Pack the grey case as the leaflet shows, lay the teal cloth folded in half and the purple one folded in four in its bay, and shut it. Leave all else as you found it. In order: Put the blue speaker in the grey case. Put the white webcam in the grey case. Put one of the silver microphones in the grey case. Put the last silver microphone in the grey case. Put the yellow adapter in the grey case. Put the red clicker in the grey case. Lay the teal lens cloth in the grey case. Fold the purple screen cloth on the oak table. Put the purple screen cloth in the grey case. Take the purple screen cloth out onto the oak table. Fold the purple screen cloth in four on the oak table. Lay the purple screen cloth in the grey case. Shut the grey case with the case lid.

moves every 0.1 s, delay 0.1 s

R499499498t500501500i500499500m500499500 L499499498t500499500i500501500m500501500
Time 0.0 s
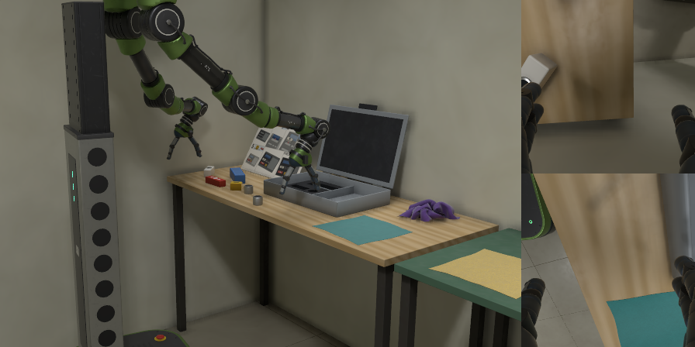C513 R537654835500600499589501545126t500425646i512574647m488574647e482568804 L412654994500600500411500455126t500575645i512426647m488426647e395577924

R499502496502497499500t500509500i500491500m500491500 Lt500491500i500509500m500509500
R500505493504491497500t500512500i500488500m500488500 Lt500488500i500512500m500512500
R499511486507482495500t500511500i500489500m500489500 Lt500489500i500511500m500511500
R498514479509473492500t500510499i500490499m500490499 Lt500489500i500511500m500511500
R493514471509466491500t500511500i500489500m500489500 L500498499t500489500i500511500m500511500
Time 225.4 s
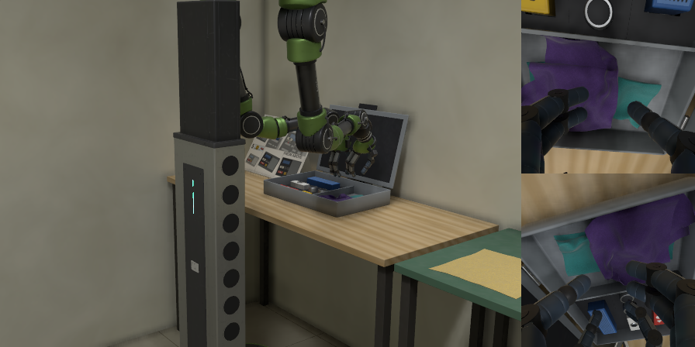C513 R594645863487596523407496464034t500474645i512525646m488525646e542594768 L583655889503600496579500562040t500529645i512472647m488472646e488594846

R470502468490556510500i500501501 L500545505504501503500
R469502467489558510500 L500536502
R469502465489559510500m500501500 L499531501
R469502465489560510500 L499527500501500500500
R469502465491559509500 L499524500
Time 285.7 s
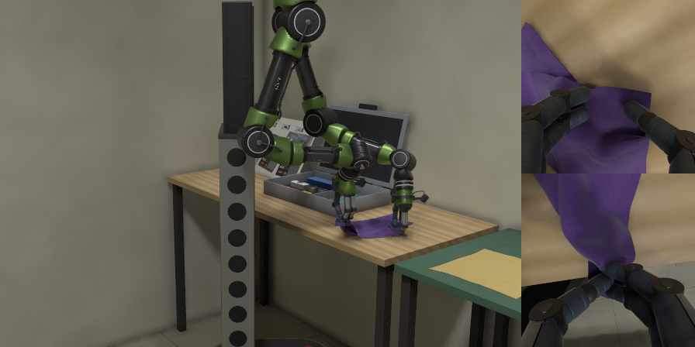C513 R570664770500600500554500416000t500494644i512506646m488504645e497591739 L624676788498596528505528404034t500525645i512474647m488473647e556591837

R507514501 L522501508498483499500t500504501
R507513501 L522501508498483499500
R506512501 L519502507497484500500t500505501
R506510500 L516503507495486499500
L510504506490489497500
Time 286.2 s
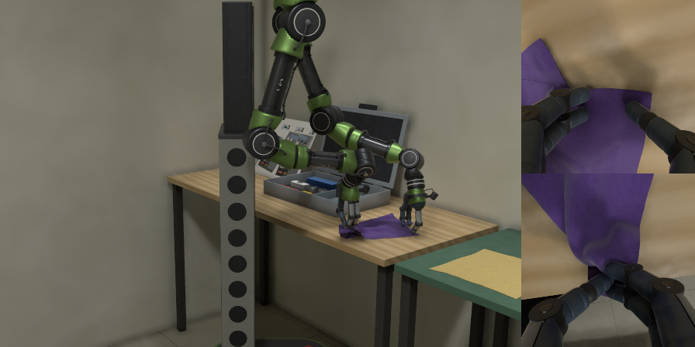C513 R573670771500600500554500416000t500494644i512506646m488504645e501592740 L632677791493597523527524407035t500526645i512474647m488473647e561590837

L504505506486492495500t500505501
L499506505484494494500
R499500501 L497506505484496494500
L498505504488497495500t500505502
hold
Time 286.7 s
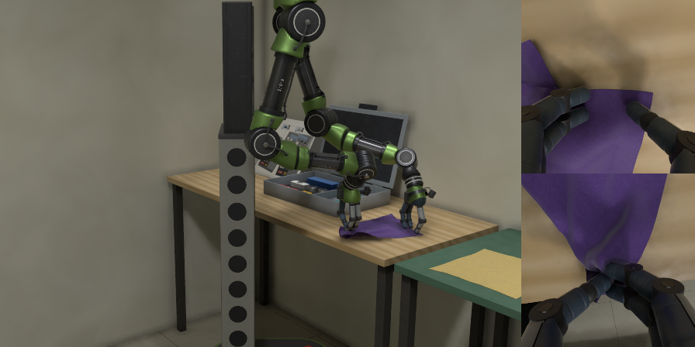C513 R574671771500600500554500416000t500494644i512506646m488504645e501592740 L633678792499600502536502407036t500527645i512474647m488474647e555593844

L499503501
hold
hold
Lt500502500
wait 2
Lm500500501
Lt500501500
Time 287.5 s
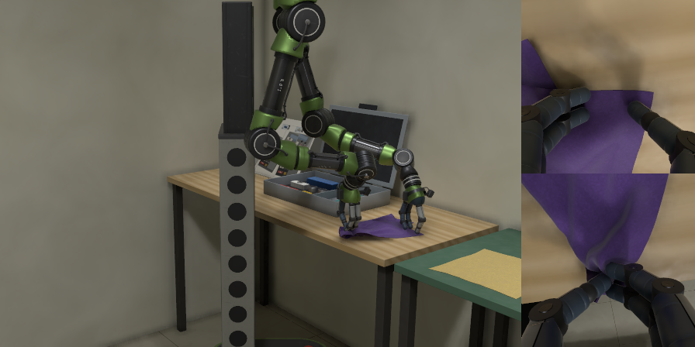C513 R573671771500600500554500416000t500494644i512506646m488504645e501592740 L633678792500600500537500407037t500529646i512474646m488474646e554593844

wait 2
L499500501
L499496501t500500501
L496495498500501500500t500499500
L491495495500502500500
L490499494
L493503496
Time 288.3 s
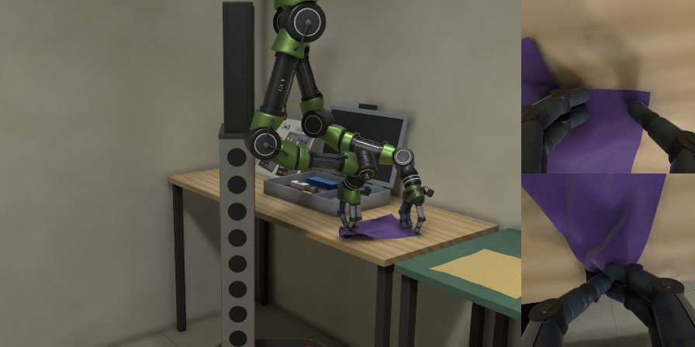C513 R574671771500600500554500416000t500494644i512506646m488504645e501592740 L632677791500600500536500407037t500528646i512474647m488474647e552594845

L497505498t500499500
L499505500
hold
Lm500500499
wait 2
Lt500501500i500501500
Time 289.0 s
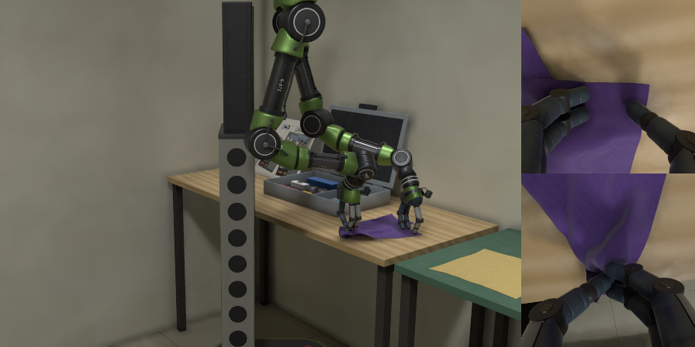C513 R574671771500600500554500416000t500495644i512506646m488504645e501592740 L631678790500600500535500406036t500527645i512474647m488474646e552594844

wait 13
Li500501501
hold
Lt500501501
hold
hold
hold
hold
hold
hold
Li500501500
hold
hold
Lt500501500
hold
hold
hold
hold
Li500499500
hold
hold
hold
hold
hold
hold
hold
hold
hold
hold
hold
hold
Lt500501501
Li500500501
hold
hold
hold
hold
hold
hold
hold
hold
hold
hold
hold
Lt500502500
hold
hold
Li500499500
Lt500501500
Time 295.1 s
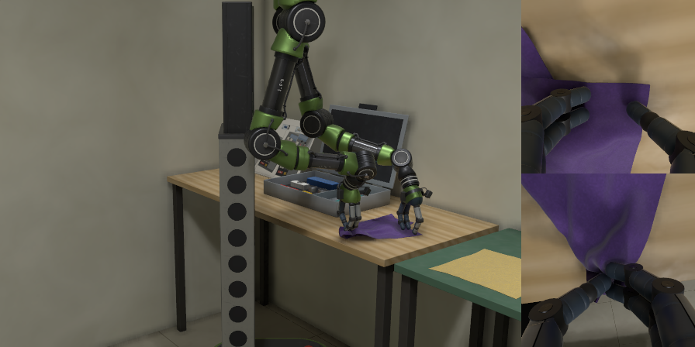C513 R574671771500600500554500416000t500495644i512506646m488504645e501592740 L631678790500600500535500406036t500527645i512474646m488474646e552594844

hold
hold
hold
Lt500501501
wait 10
Lt500502501
hold
Li500500501
hold
hold
hold
Li500499501
hold
hold
hold
Li500499500
hold
hold
Lt500502500
hold
hold
hold
hold
hold
hold
hold
hold
Lt500501501
Li500498501
hold
hold
hold
hold
hold
hold
Lt500502500
hold
hold
Li500499501
hold
hold
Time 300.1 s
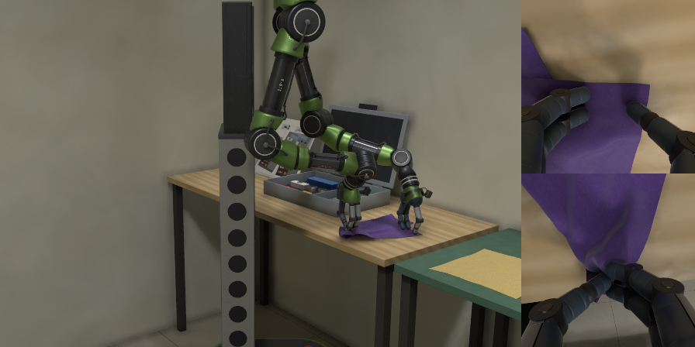C513 R574671771500600500554500416000t500495644i512506646m488503645e501592740 L631678790500600500535500406036t500527646i512474647m488474646e552594844

hold
hold
hold
Lt500501501
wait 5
Li500498500
hold
Lt500495500i500505500m500504500
Li500505500
Lt500495500
Lt500495500i500505500m500504501
L498503501t500495500i500505500m500504500
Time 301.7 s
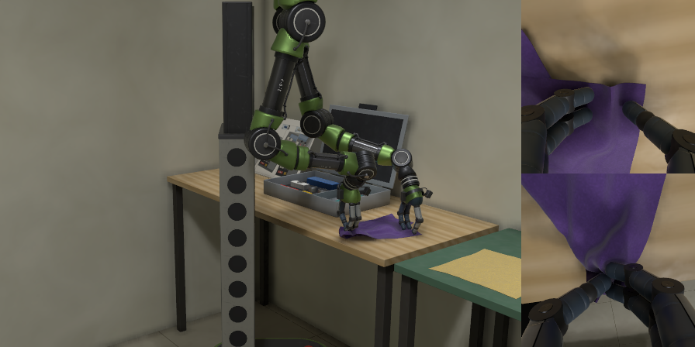C513 R574671770500600500554500416000t500495644i512506646m488503645e501592740 L631678790500600500535500406027t500522645i512478646m488478646e552594844

Lt500495500i500505500m500504500
Lt500495500i500505500m500505500
Lt500495500i500505500m500505500
Lt500496500i500505500m500505500
Lt500496500i500504500m500505500
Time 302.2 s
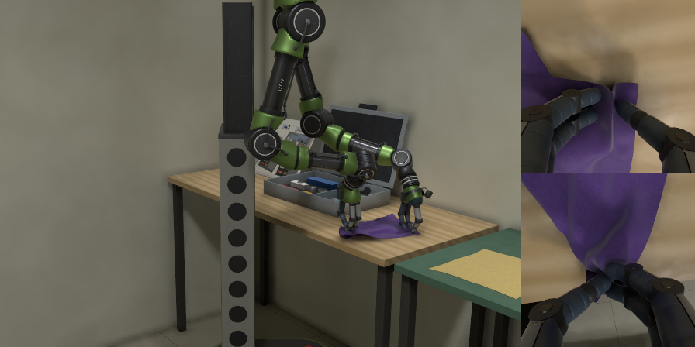C513 R574671771500600500554500416000t500495644i512506646m488503645e501592740 L631678790500600500535500406013t500515645i512486646m488484646e552594844

Lt500496500i500504500m500505500
Lt500496500i500504500m500505500
Lt500496500i500504500m500505500
Li500504500m500505500
Lt500497500i500504500m500505500
